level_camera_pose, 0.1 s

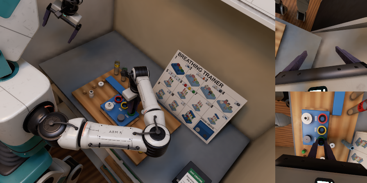R 102 898 588, 0 100 0, 78 0 63, 25. L -301 722 894, -43 89 15, -86 -45 22, 128. Base. Camera 993, 11 78 61, 99 -14 0
R525725397500600500578500563025 L425680474457589515414455522128 B500500500

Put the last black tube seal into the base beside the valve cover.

R525726397500600500578500563024 L425680473
